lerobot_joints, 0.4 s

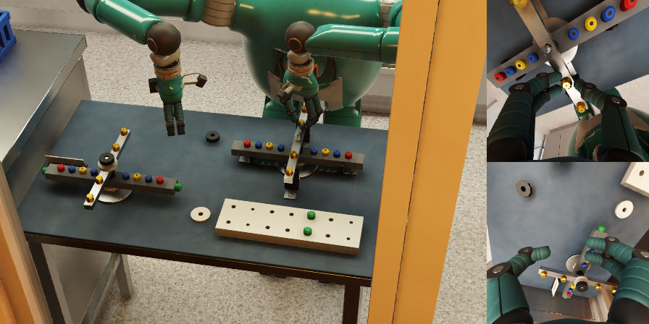R joints 133 89 -86 115 111 -92 35, 459 -263 152, 0 0 -100, 94 34 0, 47, tips 0 -33 129, 12 32 131, -12 31 131. L joints 135 48 -81 127 -73 81 -14, 335 16 99, 1 1 -100, -51 -86 -1, 17, tips 0 17 145, 12 -17 146, -12 -17 146. Torso joints 340. Base. Camera 1830 212 1303, -73 -17 -66, -19 98 -4
{"right_j1.pos": 132.8, "right_j2.pos": 88.7, "right_j3.pos": -85.8, "right_j4.pos": 114.7, "right_j5.pos": 110.6, "right_j6.pos": -91.6, "right_j7.pos": 34.5, "right_grip.pos": 37, "right_thumb_x.pos": 0.0, "right_thumb_y.pos": -32.8, "right_thumb_z.pos": 129.4, "right_index_x.pos": 11.5, "right_index_y.pos": 31.7, "right_index_z.pos": 131.0, "right_middle_x.pos": -11.5, "right_middle_y.pos": 31.3, "right_middle_z.pos": 130.9, "left_j1.pos": 135.5, "left_j2.pos": 48.1, "left_j3.pos": -81.4, "left_j4.pos": 127.3, "left_j5.pos": -73.3, "left_j6.pos": 81.0, "left_j7.pos": -13.8, "left_grip.pos": 13, "left_thumb_x.pos": 0.0, "left_thumb_y.pos": 17.5, "left_thumb_z.pos": 145.2, "left_index_x.pos": 11.5, "left_index_y.pos": -16.6, "left_index_z.pos": 146.3, "left_middle_x.pos": -11.5, "left_middle_y.pos": -16.6, "left_middle_z.pos": 146.2, "t1.pos": 339.7, "forward.pos": 0.0, "left.pos": 0.0, "turn_left.pos": 0.0}

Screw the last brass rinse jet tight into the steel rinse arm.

{"right_j1.pos": 132.7, "right_j2.pos": 88.7, "right_j3.pos": -85.9, "right_j4.pos": 114.8, "right_j5.pos": 110.5, "right_j6.pos": -91.4, "right_j7.pos": 34.5, "right_grip.pos": 38, "right_thumb_x.pos": 0.0, "right_thumb_y.pos": -32.2, "right_thumb_z.pos": 129.5, "right_index_x.pos": 11.5, "right_index_y.pos": 31.9, "right_index_z.pos": 130.8, "right_middle_x.pos": -11.5, "right_middle_y.pos": 31.7, "right_middle_z.pos": 130.7, "left_j1.pos": 140.1, "left_j2.pos": 48.6, "left_j3.pos": -86.9, "left_j4.pos": 126.9, "left_j5.pos": -71.2, "left_j6.pos": 76.4, "left_j7.pos": 35.1, "left_grip.pos": 13, "left_thumb_x.pos": 0.0, "left_thumb_y.pos": 17.0, "left_thumb_z.pos": 145.2, "left_index_x.pos": 11.5, "left_index_y.pos": -16.4, "left_index_z.pos": 146.2, "left_middle_x.pos": -11.5, "left_middle_y.pos": -16.7, "left_middle_z.pos": 146.1, "t1.pos": 340.9, "forward.pos": 0.0, "left.pos": 0.0, "turn_left.pos": 0.0}
